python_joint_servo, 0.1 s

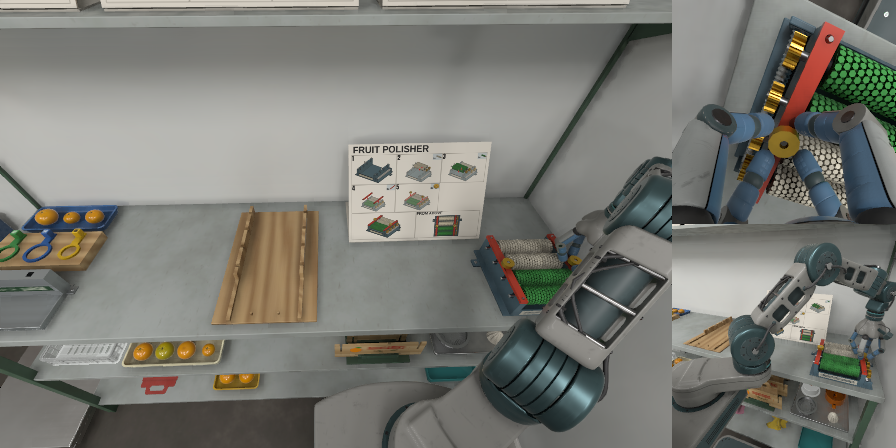R joints 62 -13 38 76 0 65 -116, 442 -502 95, 0 0 -100, 40 92 0, 34, tips 0 -26 158, 27 0 158, 0 27 158, -27 0 158. Torso joints 587. Base. Camera 20 159 719, 68 -4 -73, -5 -100 0
arm.servo_j([1.081, -0.218, 0.668, 1.330, 0.003, 1.140, -2.025])
arm.gripper.move(0.034)
arm.move_thumb(0.000, -0.026, 0.158)
arm.move_index(0.027, 0.000, 0.158)
arm.move_middle(0.000, 0.027, 0.158)
arm.move_ring(-0.027, 0.000, 0.158)
torso.move(0.587)
base.move(0.000, 0.000, 0.000)

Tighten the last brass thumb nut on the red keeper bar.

arm.servo_j([1.080, -0.218, 0.668, 1.330, 0.003, 1.139, -2.024])
arm.gripper.move(0.030)
arm.move_thumb(0.000, -0.023, 0.158)
arm.move_index(0.023, 0.000, 0.158)
arm.move_middle(0.000, 0.022, 0.158)
arm.move_ring(-0.023, 0.000, 0.157)
